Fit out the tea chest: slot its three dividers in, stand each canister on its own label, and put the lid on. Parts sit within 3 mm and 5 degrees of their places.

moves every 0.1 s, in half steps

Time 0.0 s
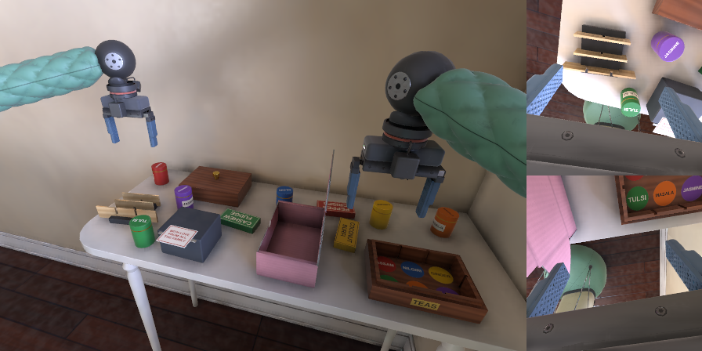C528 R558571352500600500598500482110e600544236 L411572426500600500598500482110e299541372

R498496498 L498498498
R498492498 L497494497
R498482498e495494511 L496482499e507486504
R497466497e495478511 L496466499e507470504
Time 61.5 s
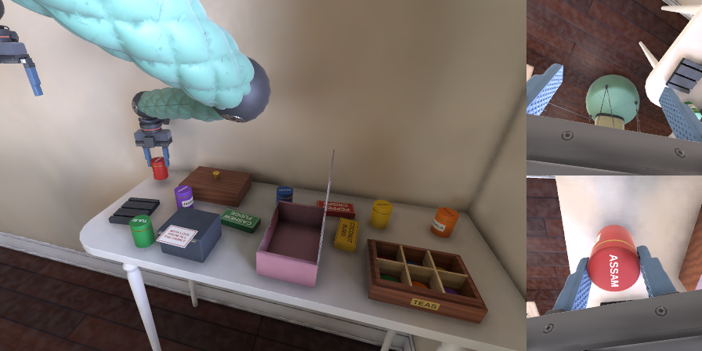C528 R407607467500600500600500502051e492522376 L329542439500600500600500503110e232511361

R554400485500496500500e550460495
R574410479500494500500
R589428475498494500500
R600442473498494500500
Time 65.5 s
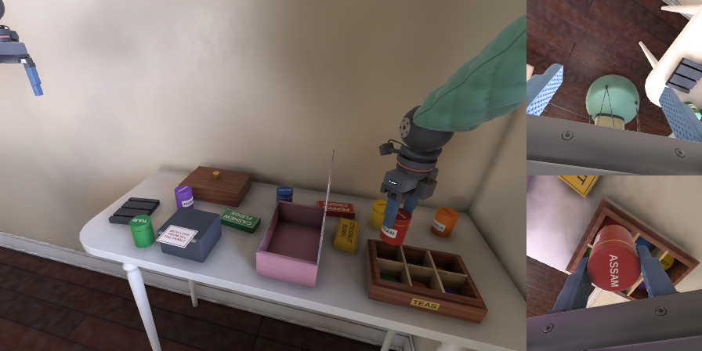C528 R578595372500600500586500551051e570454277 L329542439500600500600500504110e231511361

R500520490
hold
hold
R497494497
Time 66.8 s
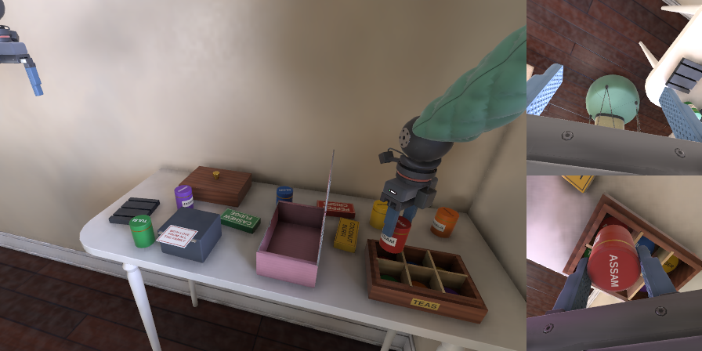C528 R578599371500600500586500551051e570456278 L329542439500600500600500504110e231511361

R497550497
R498554500
R498548498
R498534498
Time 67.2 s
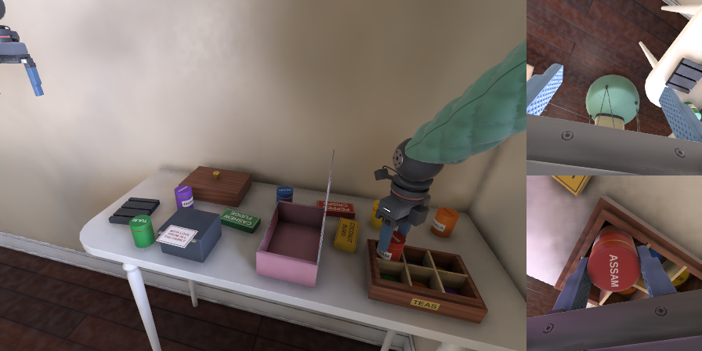C528 R578610371500600499586501551051e570463283 L329542439500600500600500503110e232511361

R498514498
hold
hold
hold
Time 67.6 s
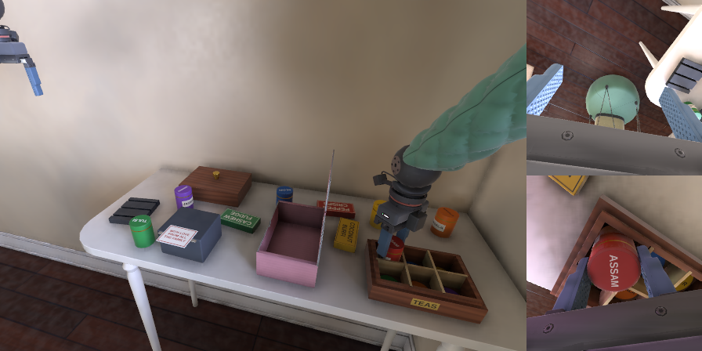C528 R578612370500600499586500551051e570464284 L329542439500600500600500504110e231511361

R498498500500500500517
hold
hold
hold
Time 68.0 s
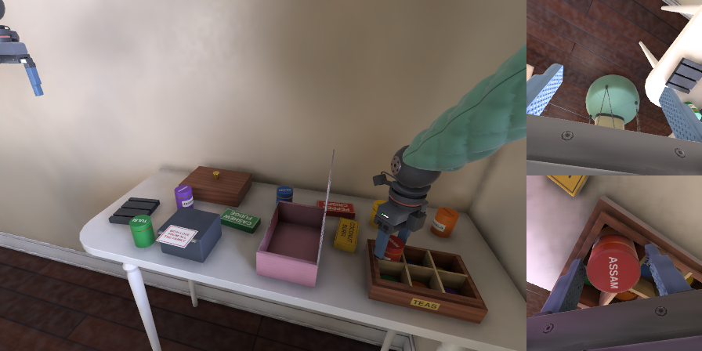C528 R578612371500600499586500551068e570465284 L329542439500600500600500503110e232511361

hold
R498494498
R498490498
R498476498
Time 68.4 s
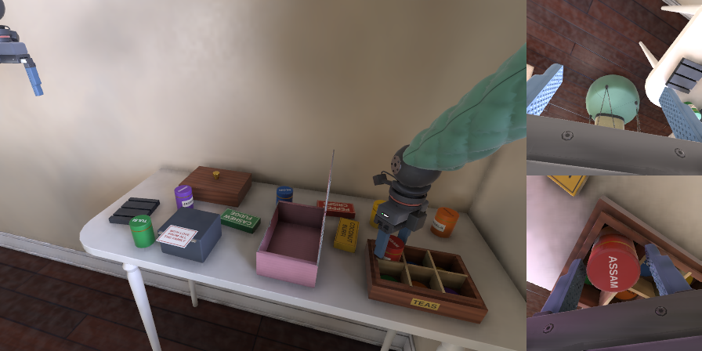C528 R578612371500600499586500551068e570464284 L329542439500600500600500504110e231511361

R498458498
R497432503
R495410511
R494400527
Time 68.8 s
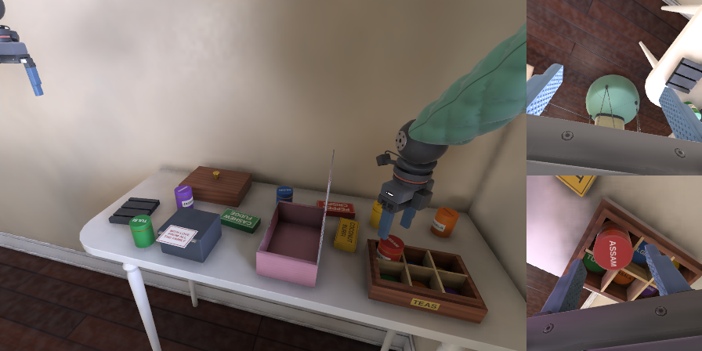C528 R578598372500600499586500551068e570457280 L329542439500600500600500504110e231511361

R491402543
R486408563
R487416571
R486422581
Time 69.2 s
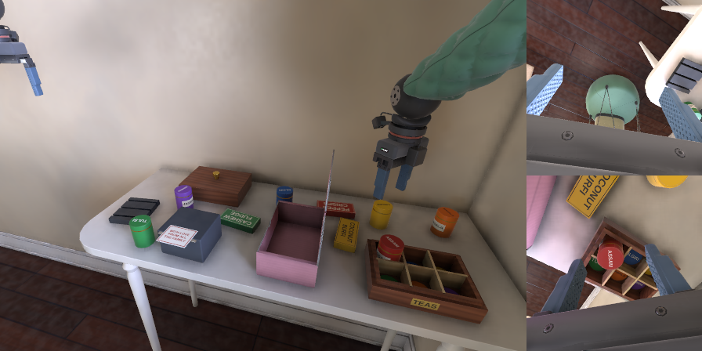C528 R575580386500600499586500551068e570455279 L329542439500600500600500504110e232511361

R486428581
R482432584
R480436584
R469444587e492548564
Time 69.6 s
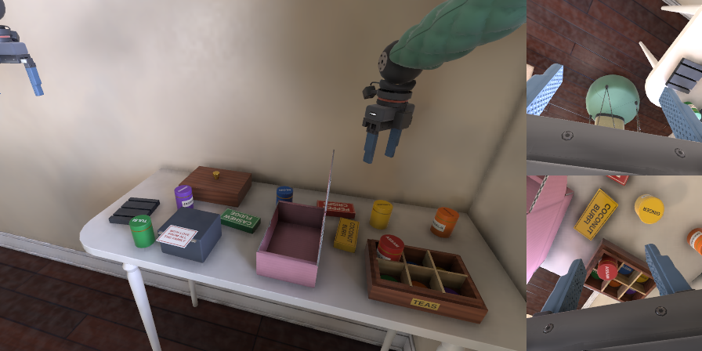C528 R572567403500600499586501551068e570460285 L329542439500600500600500503110e231511361

R456454589e489552571
R440474585e485550577
R425498574
R414516555
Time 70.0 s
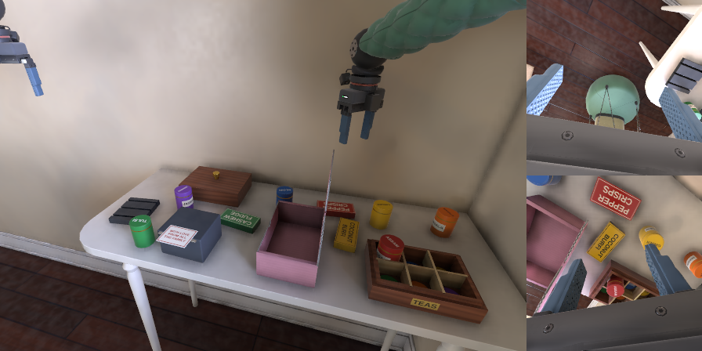C528 R559563420500600499586501551068e567468298 L329542439500600500600500503110e231511361

R408536539502500500500
R407550523
R409556515
R410560511
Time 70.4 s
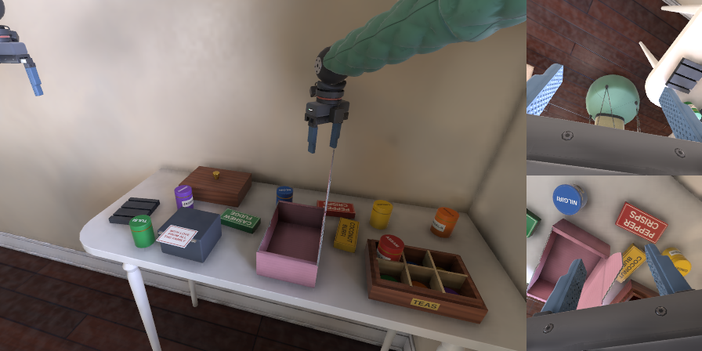C528 R541574426500600500586500551068e565476306 L329542439500600500600500504110e231511361

R409566513
R417568513
R426572510
R435580506
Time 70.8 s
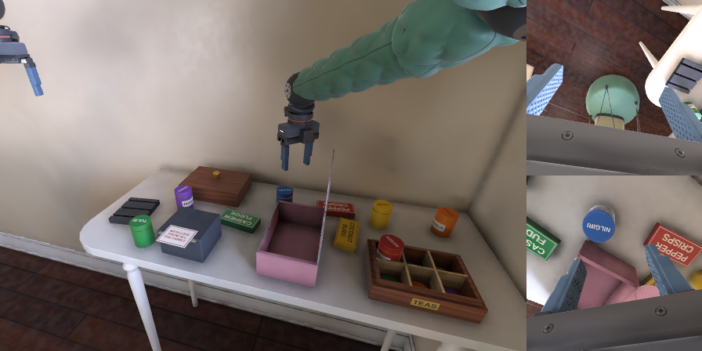C528 R524590428500600500586500551068e560485315 L329542439500600500600500504110e231511361

R450576503e471546547
R469562501e475538538
R485540501
R494520499
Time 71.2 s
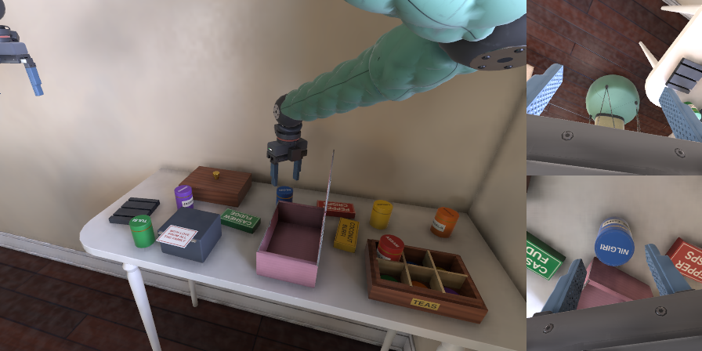C528 R519602429500600500586500551068e557492320 L329542439500600500600500503110e231511361

R498504498
hold
hold
R498508498
R498522498500500498500
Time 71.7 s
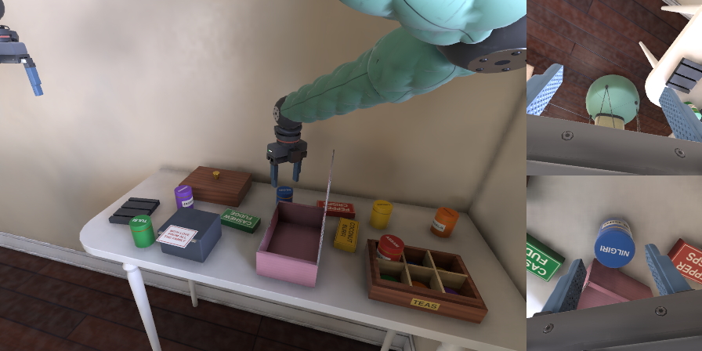C528 R519603429500600500586500551068e556493320 L329542439500600500600500504110e231511361

R498540498
R500548498
R499542496
R499528496
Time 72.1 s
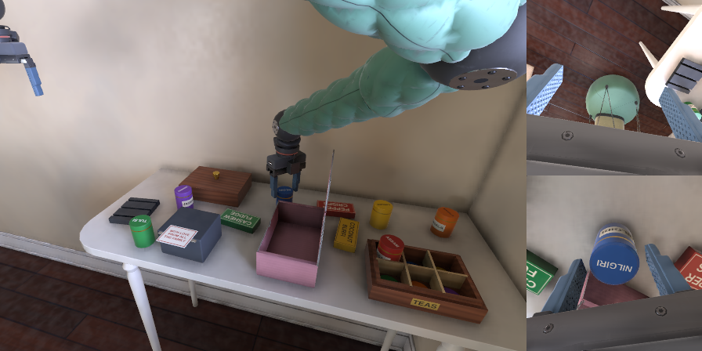C528 R519613429500600500586500551068e554497322 L329542439500600500600500504110e231511361

R498512498
hold
hold
R498494498500500500474
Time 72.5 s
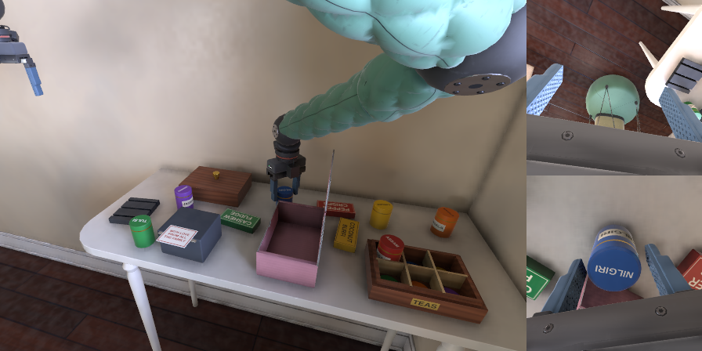C528 R519615429500600500586500551068e554498322 L329542439500600500600500503110e231511361

hold
hold
hold
R498494500
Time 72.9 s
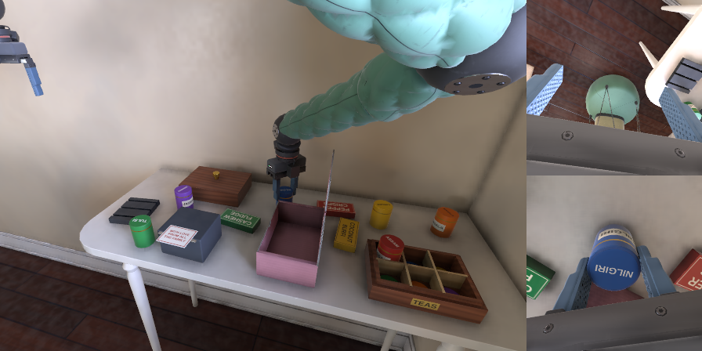C528 R519614429500600500586500551051e554498322 L329542439500600500600500503110e231511361

R498478500
R498456498
R504426499
R510404500
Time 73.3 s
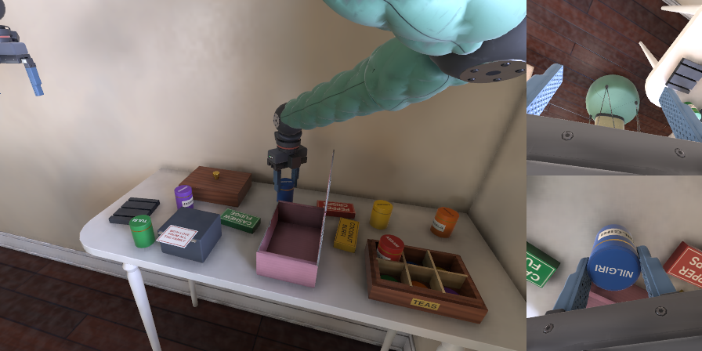C528 R520604429500600500586500551051e556495320 L329542439500600500600500503110e231511361

R518390504e513460495
R525388506e511462494
R536392512e509466496
R545400512e507472497
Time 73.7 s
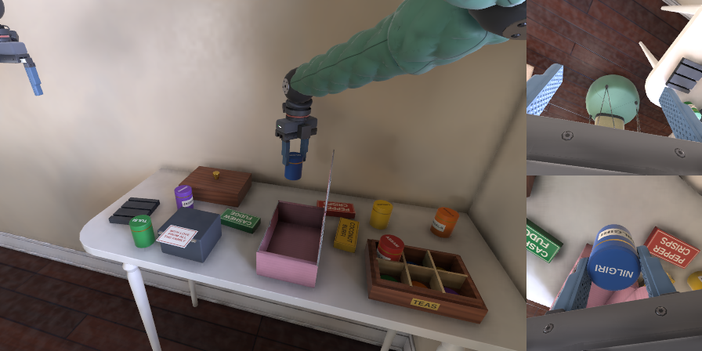C528 R526583431500600500586500551051e560485316 L329542439500600500600500504110e231511361

R556402514e506474499
R564408516e504480501
R573414514e503480503
R582420508
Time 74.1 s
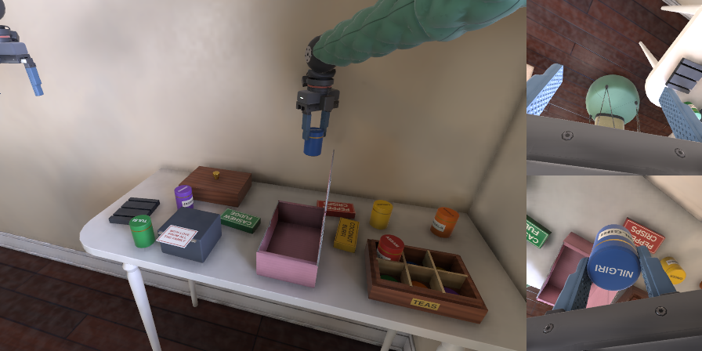C528 R540565434500600500586500551051e562478313 L329542439500600500600500503110e231511361

R585438488
R587456466
R587478441
R575500426
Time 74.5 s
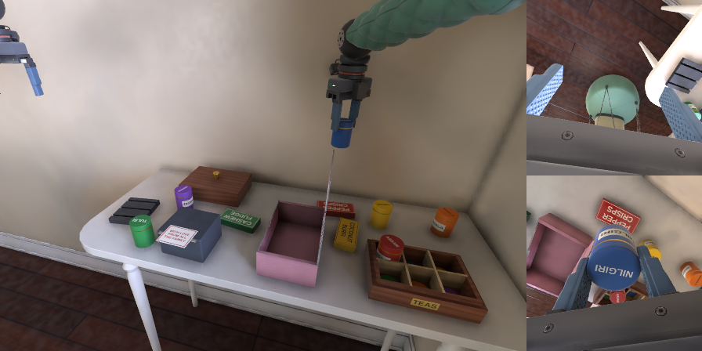C528 R558559427500600500586500551051e565472305 L329542439500600500600500503110e231511361

R564522414
R555532410
R549538406
R547538408
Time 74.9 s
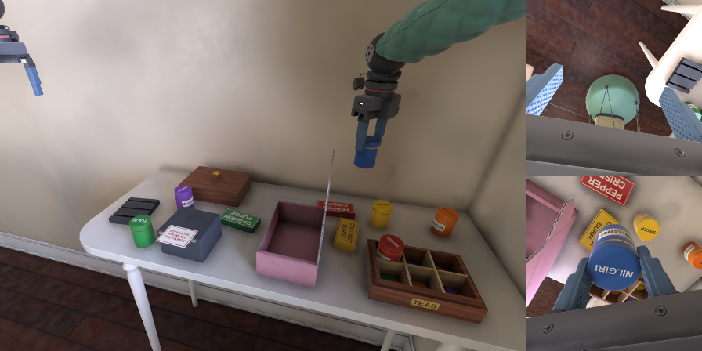C528 R570566409500600500586500552051e569465291 L329542439500600500600500504110e231511361

R547540408
R547538408
R549540406
R547540406
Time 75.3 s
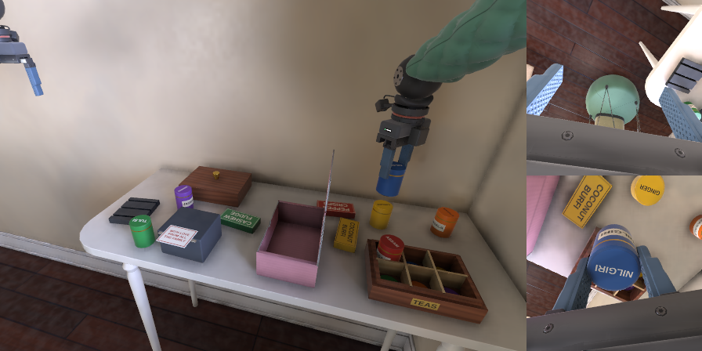C528 R580575390500600500586500551051e570457281 L329542439500600500600500503110e231511361

R547542408
R544542411
R543544417
R537544426
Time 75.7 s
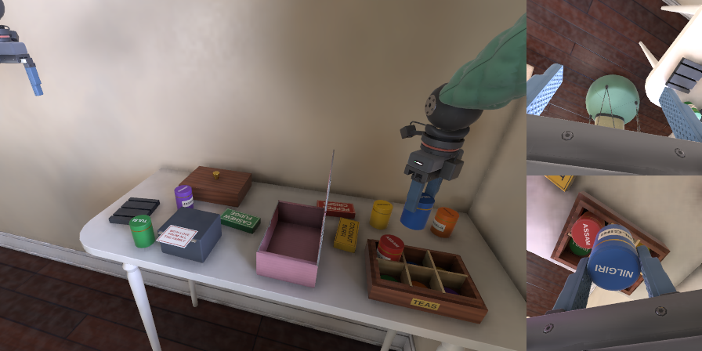C528 R588584374500600500586500551051e570451275 L329542439500600500600500504110e231511361

R526536446
R515528467
R505514485
hold
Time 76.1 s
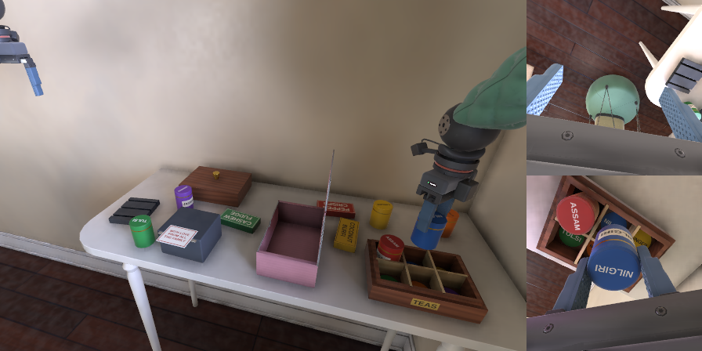C528 R593591367500600500586500552051e570451274 L329542439500600500600500504110e231511361

hold
hold
hold
R498516500
R498536500
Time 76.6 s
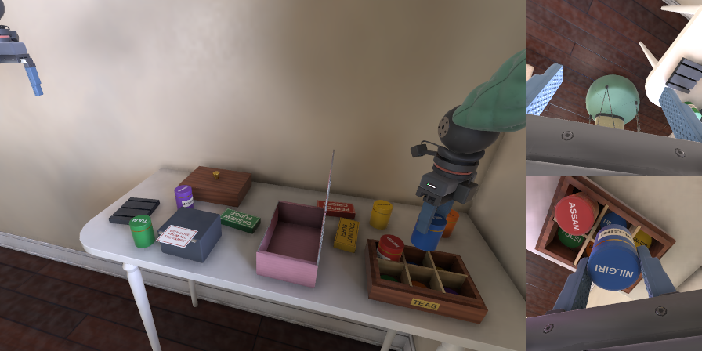C528 R593592367500600500586500551051e570451274 L329542439500600500600500503110e231511361

R496552499
R498556498
R498558500500500498500
R498556498
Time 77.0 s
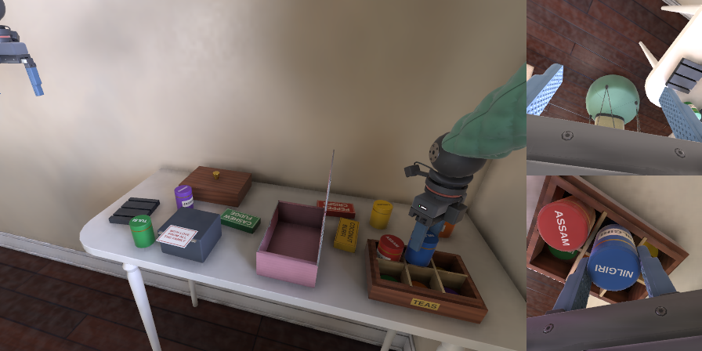C528 R593606367500600500586500551051e570459280 L329542439500600500600500503110e232511361

R497546497
R497532497
R498514498
hold
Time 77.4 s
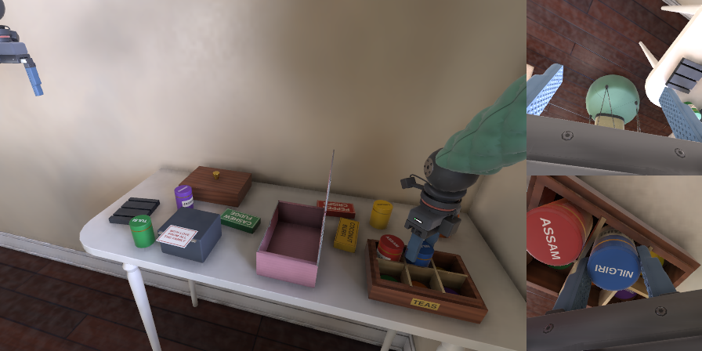C528 R593612367501600500586500551051e570463283 L329542439500600500600500503110e231511361

hold
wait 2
R498498498500500500517
hold
hold
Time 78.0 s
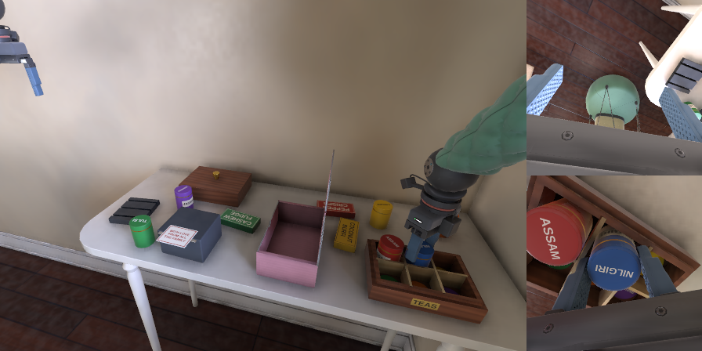C528 R593612367501600500586500551063e570464283 L329542439500600500600500503110e231511361

hold
hold
hold
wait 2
R498484500
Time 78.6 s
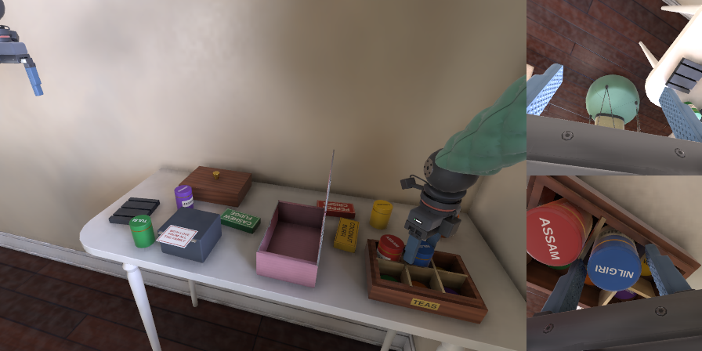C528 R593612367501600500586500551068e570464283 L329542439500600500600500504110e231511361

R498466500
R497446512
R494432536
R491438568
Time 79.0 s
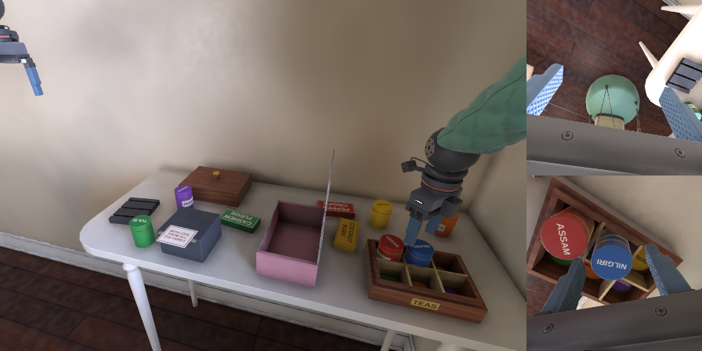C528 R592601372501600500586499551068e570460281 L329542438500600500600500504110e231511361

R490460594
R488482610
R489492618e486572585
R489500614
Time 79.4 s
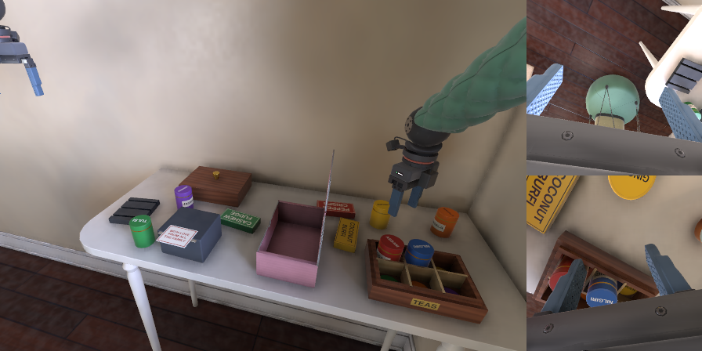C528 R590598394500600499586500551068e569469290 L329542439500600500600500503110e232511361

R489502614502500500500
R488512592
R494516556
R496514530
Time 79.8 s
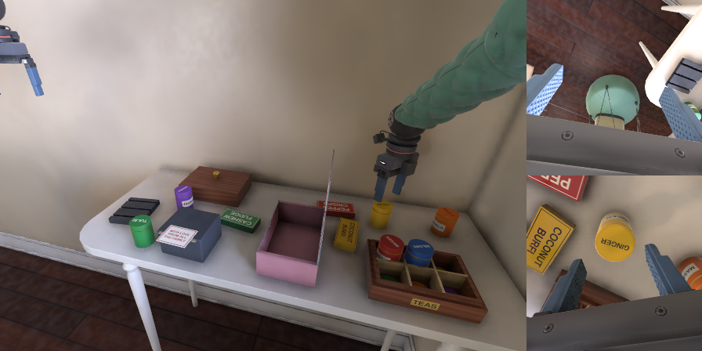C528 R589601410500600500586500551068e565479304 L329542439500600500600500503110e231511361

R498506508
hold
hold
hold
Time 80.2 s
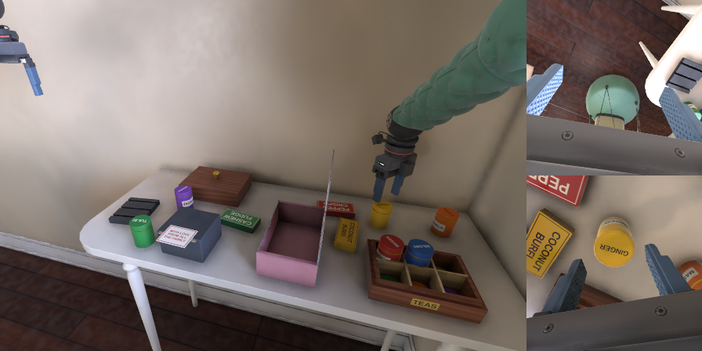C528 R589602412500600500586500551068e564480305 L329542438500600500600500504110e231511361

R498510498
R498524498
R497540497
R496546499
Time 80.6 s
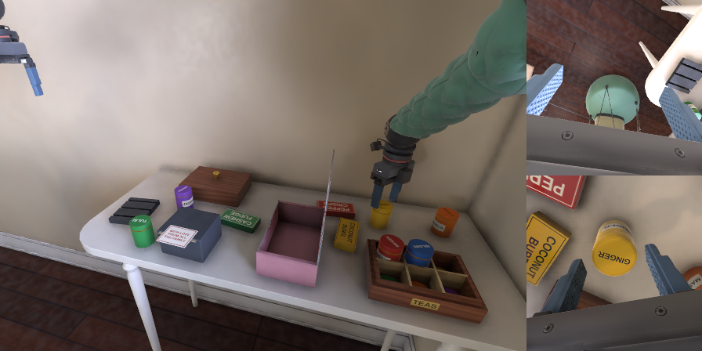C528 R589609412500600500586500551068e563483307 L329542439500600500600500504110e231511361

R498542498
R498528498
R498510498
hold
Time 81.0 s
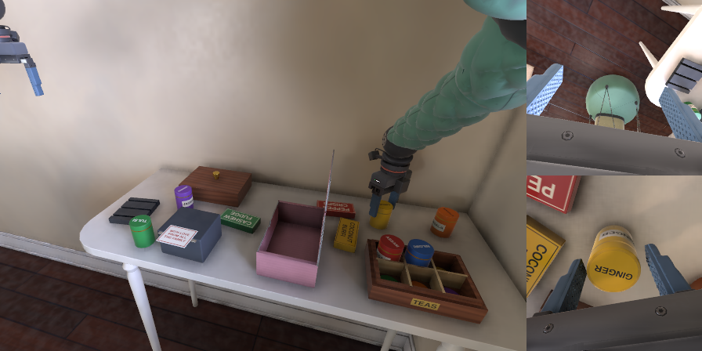C528 R589615412500600500586500551068e561488309 L329542439500600500600500503110e231511361

hold
R498496498
hold
R498496498500500500474
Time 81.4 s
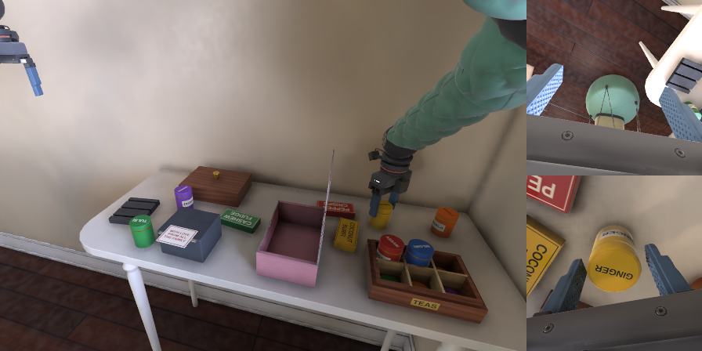C528 R589615412500600500586500551068e561488310 L329542439500600500600500503110e231511361

hold
hold
hold
hold
hold
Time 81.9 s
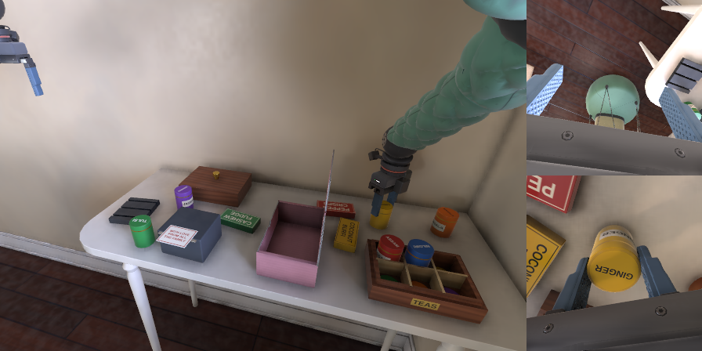C528 R589615412500600500586500551051e561488309 L329542439500600500600500504110e231511361

R498486498
R498470498
R499444494
R503418486
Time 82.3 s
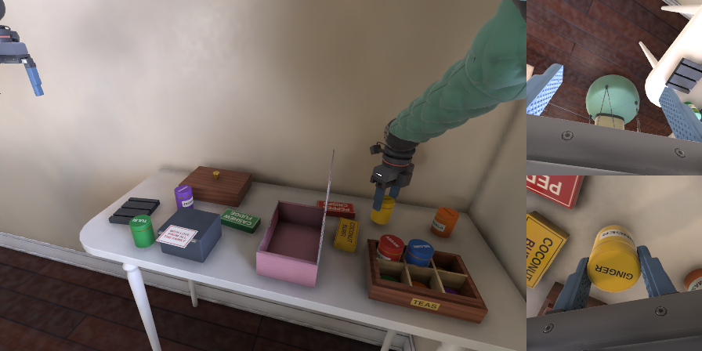C528 R589608411500600500586500551051e563485307 L329542439500600500600500503110e231511361

R508404473
R514406456
R520420439
R528434420
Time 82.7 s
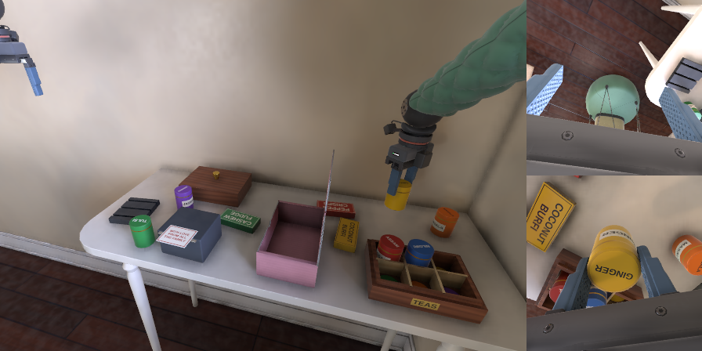C528 R593590402500600500586500551051e567472295 L329542438500600500600500503110e231511361

R532456409
R535474403
R536490401
R534496399
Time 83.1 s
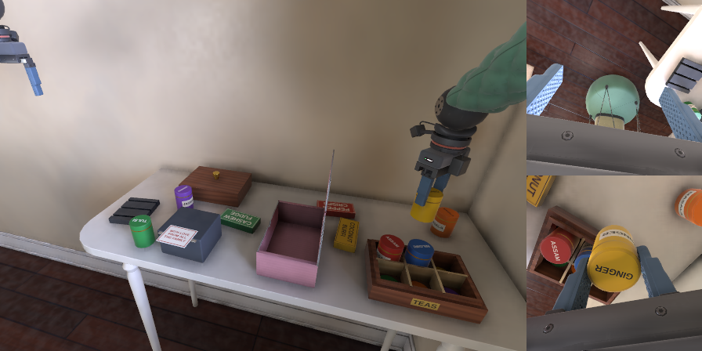C528 R599587384500600500586500551051e570460283 L329542438500600500600500504110e231511361

R533502403
R532506409e502482470
R526512426
R517514450
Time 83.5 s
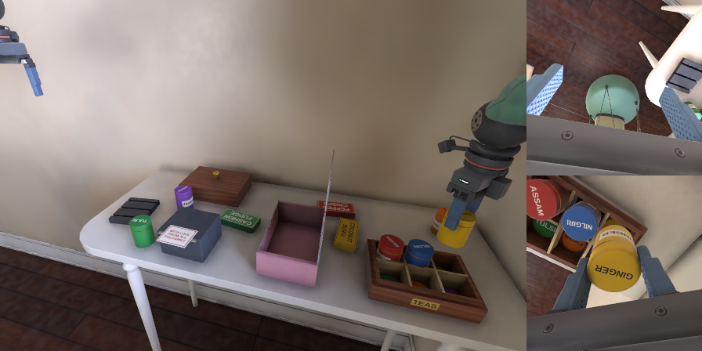C528 R607589365500600500586500551051e570452274 L329542438500600500600500504110e231511361

R506512475
R503506488
hold
hold
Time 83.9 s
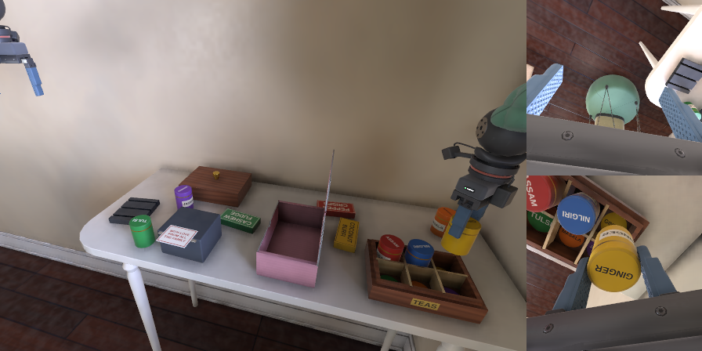C528 R608591363500600500586500551051e570452274 L329542439500600500600500503110e231511361

hold
hold
R497514497
R496536499
R496552499
